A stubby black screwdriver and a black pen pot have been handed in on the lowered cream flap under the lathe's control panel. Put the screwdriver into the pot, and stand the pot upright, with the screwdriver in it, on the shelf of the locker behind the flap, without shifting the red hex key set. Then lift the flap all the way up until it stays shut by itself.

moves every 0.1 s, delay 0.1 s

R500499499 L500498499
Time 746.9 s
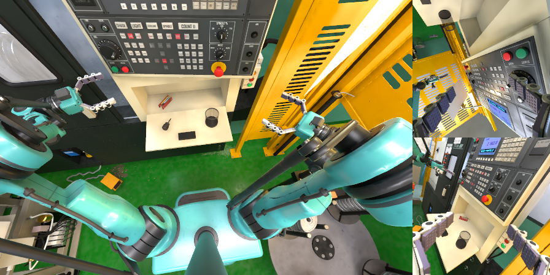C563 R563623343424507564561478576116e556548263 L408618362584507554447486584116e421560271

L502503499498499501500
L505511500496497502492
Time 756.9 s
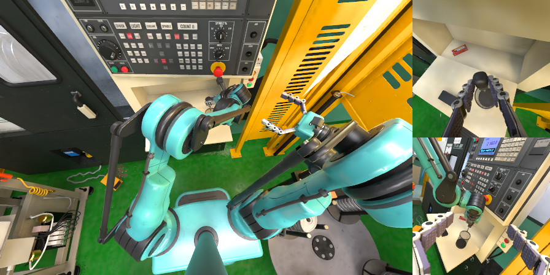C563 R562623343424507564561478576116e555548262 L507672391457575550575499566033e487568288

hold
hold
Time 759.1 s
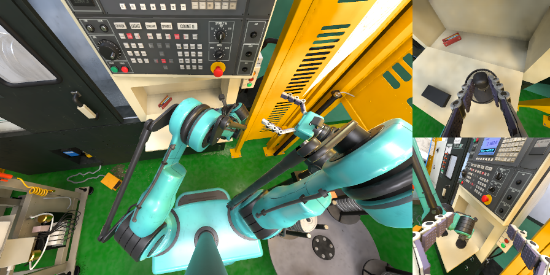C563 R562623343424507564561478576116e555548262 L510695388457574552577500564036e495580297

hold
hold
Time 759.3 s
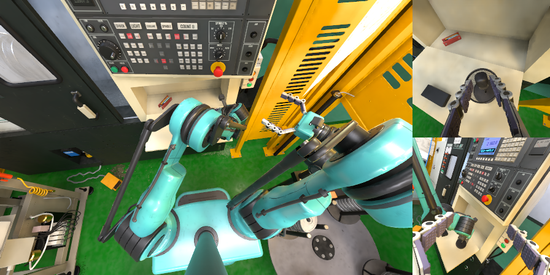C563 R562623343424507564561478576116e555548262 L510696388457574552577500564042e496580297

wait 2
L500487498
L501477496500501500523
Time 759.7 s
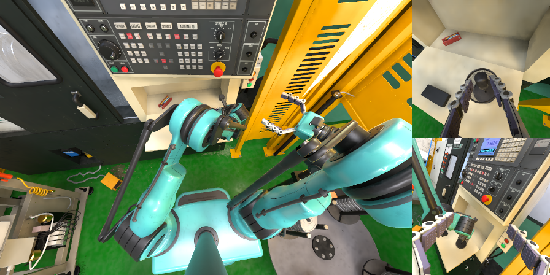C563 R562623343424507564561478576116e555548262 L510696388457574552577500564042e496580297

L502476492500507500500
L502485488501514501540
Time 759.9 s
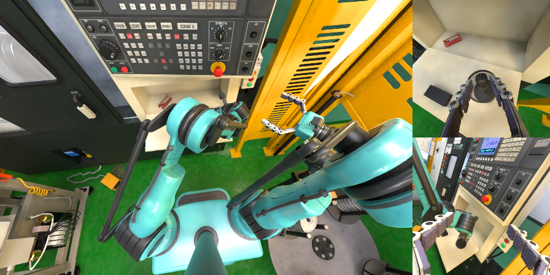C564 R562623343424507564561478576116e555548262 L511691387458574552577500564042e495578296

L502495485501519501540
L502501484501521501540
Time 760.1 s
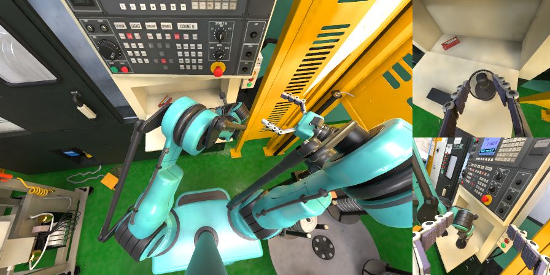C563 R562623343424507564561478576116e555548262 L511689386462574556583500556067e493575293

L502503485501520500529
L502504487501517500520
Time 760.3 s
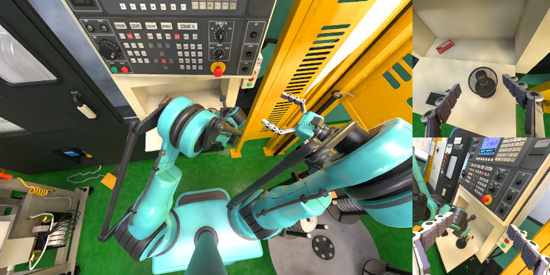C563 R562623343424507564561478576116e555548262 L512690383469573560589500545099e492572291

L501503490500513500500
L501501493500509500500
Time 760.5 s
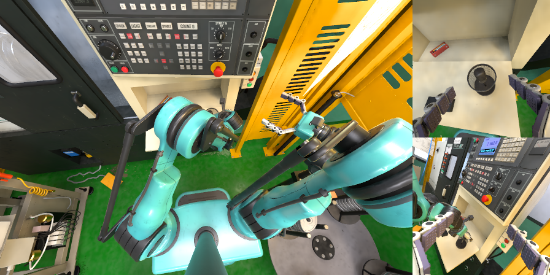C563 R562623343424507564561478576116e555548262 L512691381475573564593500536116e491571290

hold
hold
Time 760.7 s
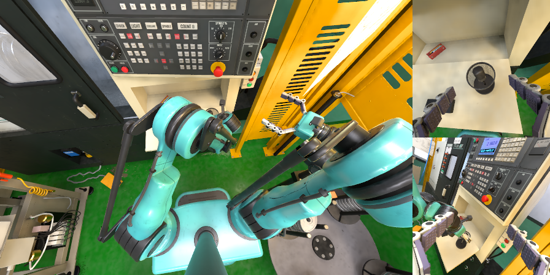C563 R562623343424507564561478576116e555548262 L513691380478573565595500532116e491570290

hold
L497507503
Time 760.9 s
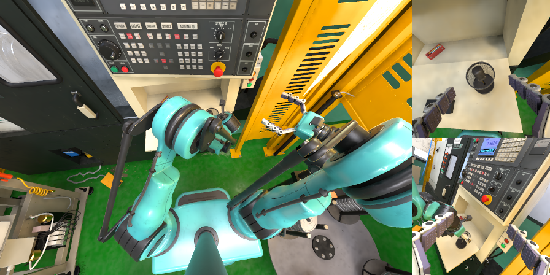C563 R562623343424507564561478576116e555548262 L513691380479573565595500531116e490570290

L496515507500500500496
L495526512
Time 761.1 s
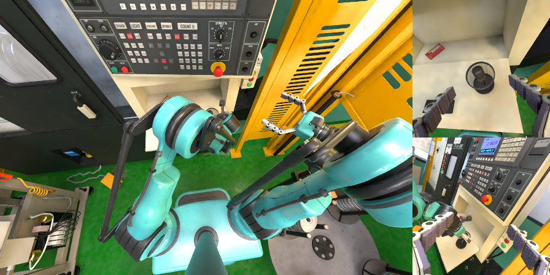C563 R562623343424507564561478576116e555548262 L512693381479573565595500531116e490571290

L494530515500500500493
L494530516
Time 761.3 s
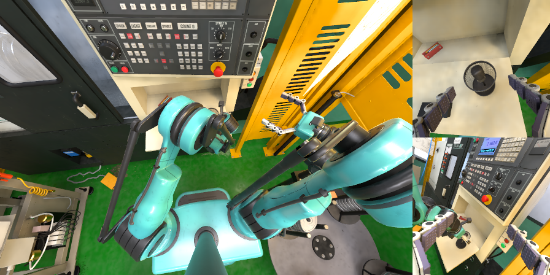C563 R562623343424507564561478576116e555548262 L512697383479573565595500530110e492574293

L494526515500500499497
L495521513
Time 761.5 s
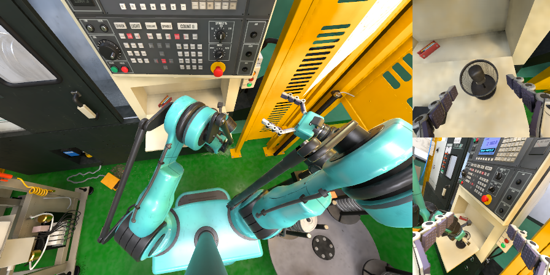C563 R562623343424507564561478576116e555548262 L511702385479573565595500531109e493579297

L495515510
L497508506
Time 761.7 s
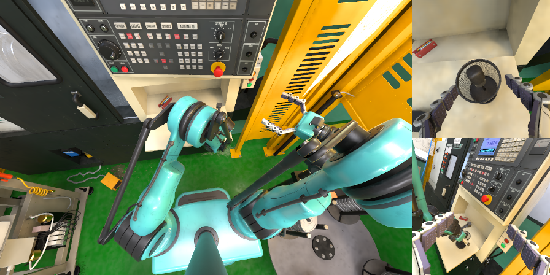C563 R562623343424507564561478576116e555548262 L510707388479573565595500531106e494582301

hold
hold
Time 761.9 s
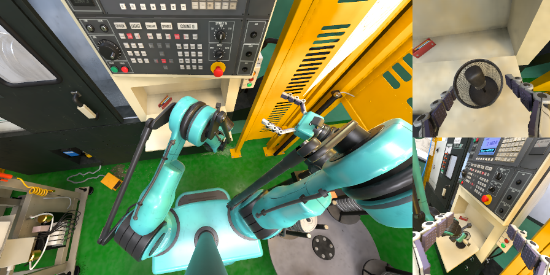C564 R562623343424507564561478576116e555548262 L509709389479573565595500531106e494584302

L499499499500500500460
L499499499500500500460
L499499499500500500460
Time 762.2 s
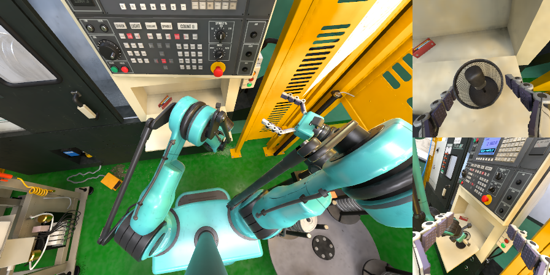C563 R562623343424507564561478576116e555548262 L509709390480573565595500531106e494585303

hold
L500498499500500500460
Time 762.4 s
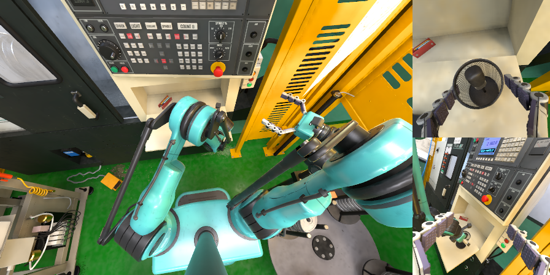C563 R562623343424507564561478576116e555548262 L509709389479573565595500531094e494585303

L500498499500500500490
L500497499500500500490
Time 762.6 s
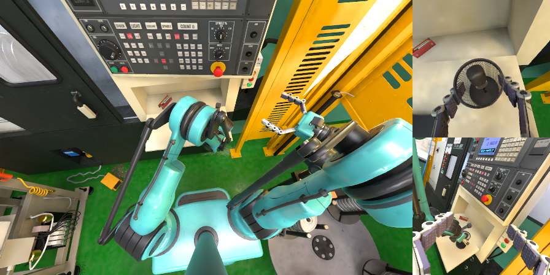C563 R562623343424507564561478576116e555548262 L509709390480573565595500530079e494585303

L499494499500500500490
L499489499
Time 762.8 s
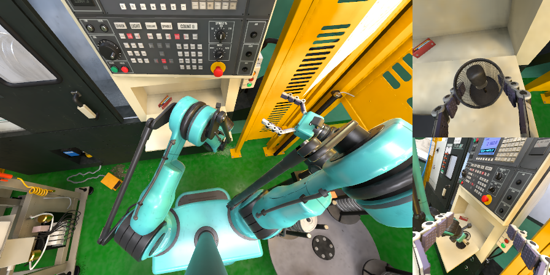C563 R562623343424507564561478576116e555548262 L510709389479573565595500531078e494585303

L499483500
L499480500
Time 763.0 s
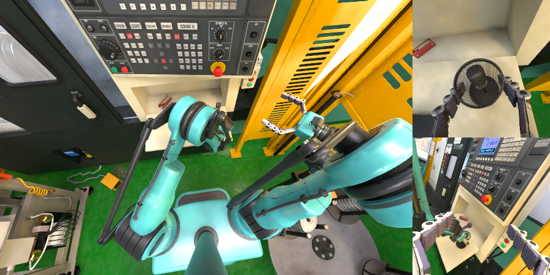C564 R562623343424507564561478576116e555548262 L510708389479573565595500531078e493584302

L499484500
hold
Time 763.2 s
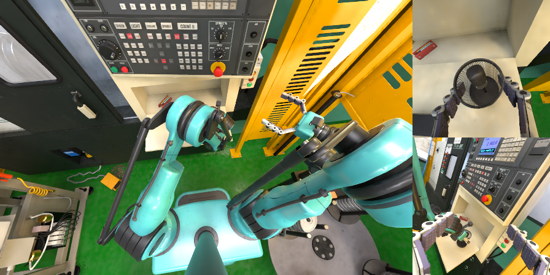C563 R562623343424507564561478576116e555548262 L510705390479574564595500531078e492582301

L499495499
hold
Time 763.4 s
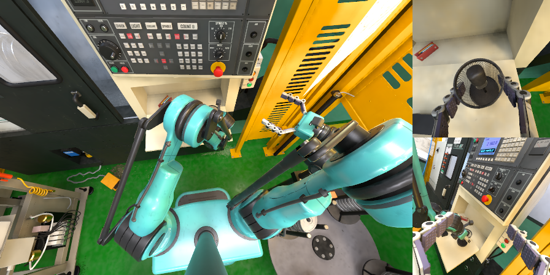C563 R562623343424507564561478576116e555548262 L509703390479574564595500531078e492580300

hold
L496498508501503500500
